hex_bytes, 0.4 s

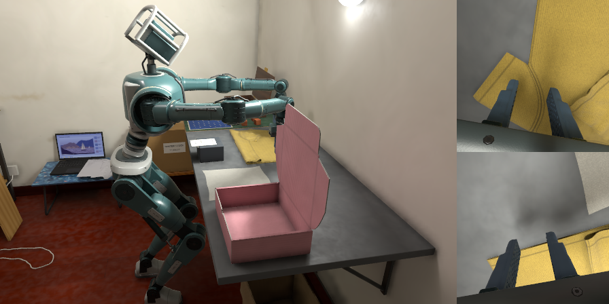R 230 593 1374, -1 100 -1, -100 -1 -10, 34. L 265 591 1699, 0 100 0, -99 0 -10, 38. Base. Camera 666, 0 40 92, 100 0 0

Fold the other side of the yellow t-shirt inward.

8017F9803800800800B02800800800800800800A85A58834705
